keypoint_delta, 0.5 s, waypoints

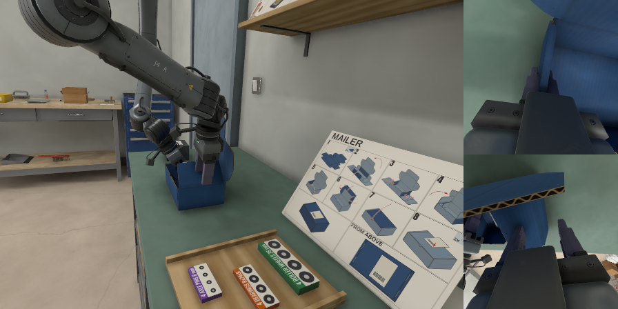R -68 274 700, -8 98 20, 39 22 -89, 60. L -152 369 927, 50 84 21, 39 0 -92, 13. Base. Camera 395, 2 29 96, 100 -6 0

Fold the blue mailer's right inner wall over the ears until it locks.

R494543510490484524491503520 L495508498505495513512495496 B500500500
